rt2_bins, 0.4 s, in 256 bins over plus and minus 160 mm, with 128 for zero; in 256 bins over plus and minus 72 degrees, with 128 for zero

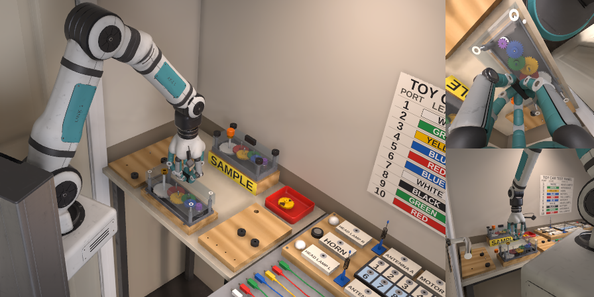R 488 -117 916, 0 0 -100, 34 94 0, 20, tips 0 -23 145, 10 -2 146, 10 11 144, -12 11 144, -11 -3 145. Base. Camera -640 -737 1928, 75 34 -58, 45 -89 7

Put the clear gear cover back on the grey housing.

0 127 129 127 128 128 128 247 128 128 128 128 127 127 128 129 128 129 129 128 128 127 128 128 128 128
